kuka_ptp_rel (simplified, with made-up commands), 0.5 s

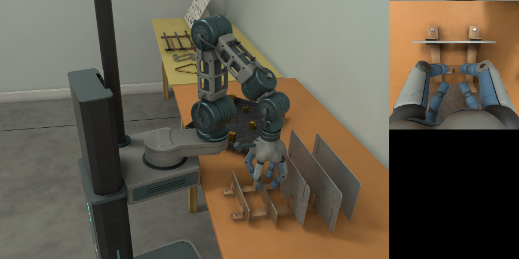R joints 18 51 -12 142 0 49 -98, 300 -256 96, 0 0 -100, 87 50 0, 43, tips 0 -30 158, 32 0 158, 0 32 158, -32 0 158. Torso joints 590. Base. Camera -308 -1031 850, 36 78 -51, 91 -42 1

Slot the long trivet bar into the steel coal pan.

PTP_REL {A1 -0.45, A2 0.66, A3 1.57, A4 0.58, A5 0.02, A6 -2.14, A7 -0.23}
GRIP(31.5)
SET_thumb({thumb_x 0.0, thumb_y 3.0, thumb_z 0.4})
SET_index({index_x -3.9, index_y 0.0, index_z 0.7})
SET_middle({middle_x 0.0, middle_y -3.9, middle_z 0.7})
SET_ring({ring_x 4.0, ring_y 0.0, ring_z 0.7})
